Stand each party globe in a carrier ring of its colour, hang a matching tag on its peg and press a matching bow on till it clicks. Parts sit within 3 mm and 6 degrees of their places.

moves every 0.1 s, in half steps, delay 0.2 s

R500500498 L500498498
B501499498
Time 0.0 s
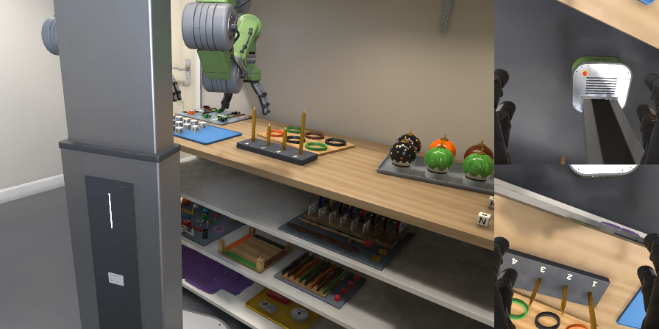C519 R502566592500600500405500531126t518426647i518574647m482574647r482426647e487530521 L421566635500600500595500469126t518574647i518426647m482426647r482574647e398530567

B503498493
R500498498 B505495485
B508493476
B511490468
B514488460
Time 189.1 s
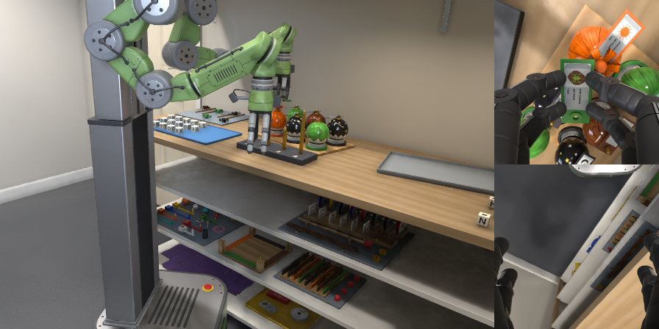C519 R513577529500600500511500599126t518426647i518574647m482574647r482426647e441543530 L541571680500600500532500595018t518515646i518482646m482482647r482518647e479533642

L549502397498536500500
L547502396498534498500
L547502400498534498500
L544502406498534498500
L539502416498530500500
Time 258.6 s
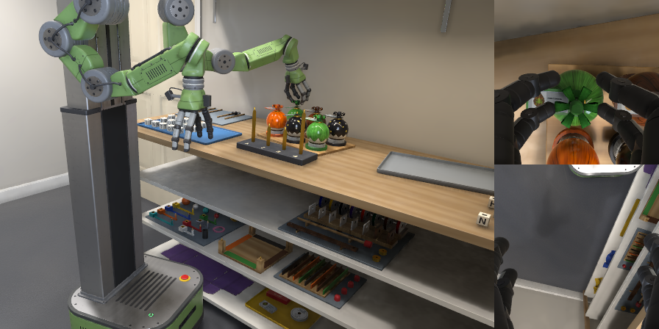C519 R466580536500600500536500593126t518426647i518574647m482574647r482426647e396545555 L564577711530592525563500423036t518527646i518475645m482470646r482530646e476534664

Lt500504500
L498498498
hold
L496496500
L496494500
L498492500500500502500
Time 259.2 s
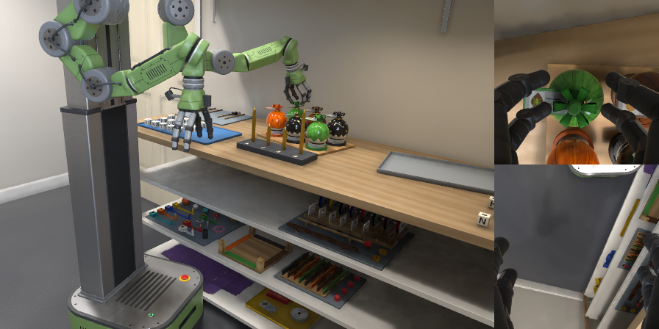C519 R466580536500600500536500593126t518426647i518574647m482574647r482426647e396545555 L564578711530592525563500423053t518535646i518466646m482466646r482534646e476535664

L502488502491500511500
L504486502482500522500t500497500i500503500m500502500r500497500
L504486504477502528500t500492500i500508500m500508500r500492500
L504492504477502530500t500488500i500512500m500512500r500488500
L502496504477500528500t500489500i500511500m500511500r500489500e564442541
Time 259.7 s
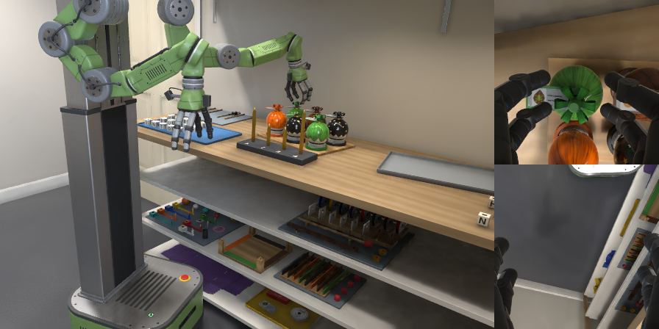C519 R466580536500600500536500593126t518426647i518574647m482574647r482426647e396545555 L564576711520596517563500423050t518533646i518467646m482467646r482533646e481530667

L502498502477500526500t500497499i500505499m500505499r500495499
L498498500486500517500t500499500i500501500m500501500r500499500
L498494500495500506500t500499500i500501500m500501500r500499500
Lt500495499i500506499m500506499r500494499
Lt500501500i500499500m500499500r500501500
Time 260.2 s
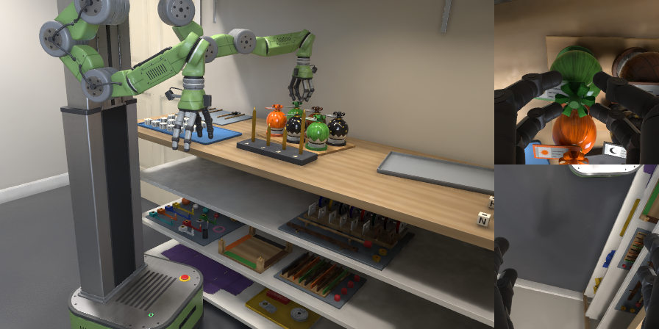C519 R466580536500600500536500593126t518426647i518574647m482574647r482426647e396545555 L564576712500600500563500422029t518523646i518478646m482477646r482522646e495515676

Lt500497499i500504499m500504499r500496499
Lt500500501i500499501m500499501r500501501
L498502500t500498500i500504500m500503500r500496500
L498506500t500497500i500505499m500505499r500495499
L498510500t500501500i500498500m500499500r500501500
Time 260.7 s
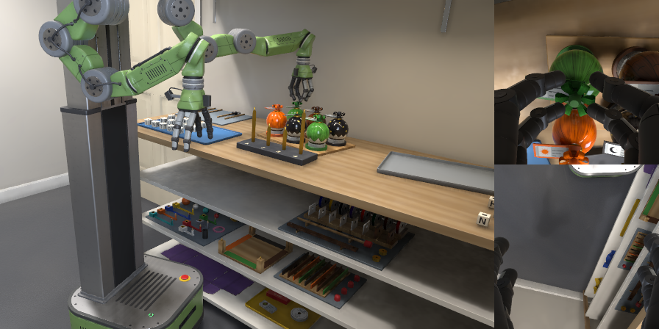C519 R466580536500600500536500593126t518426647i518574647m482574647r482426647e396545555 L564576712500600500563500422023t518520646i518481646m482480646r482520646e495515677

L498512500500498500500i500496501m500497501r500503501
L498512498
L496514498r500504501
L498518498m500496501
Lm500495502r500506502
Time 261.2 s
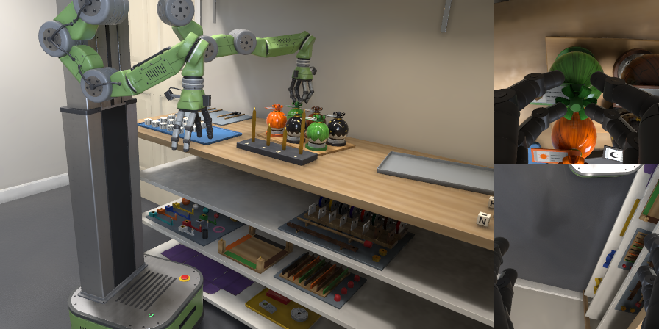C519 R466580536500600500536500593126t518426647i518574647m482574647r482426647e396545555 L565578712500600501563500423025t518520646i518480647m482482645r482517645e496516677

L498516500r500507503
Lm500494503r500508504
L496510500m500493503r500509504
L496500500m500492503r500510504
L496492500m500492503r500511504
L496484498m500491503r500512503
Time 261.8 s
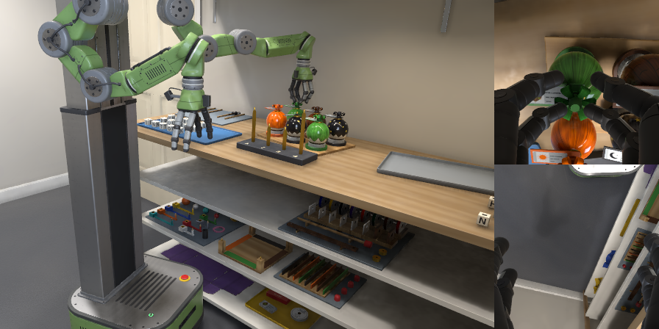C519 R466580536500600500536500593126t518426647i518574647m482574647r482426647e397545555 L565578712500600500563500423025t518521646i518480647m482483645r482516645e496516677

L496484498m500492503r500511503
Lm500498501r500505501
Lm500503499r500496499
Lm500505498r500494498
Lr500494498
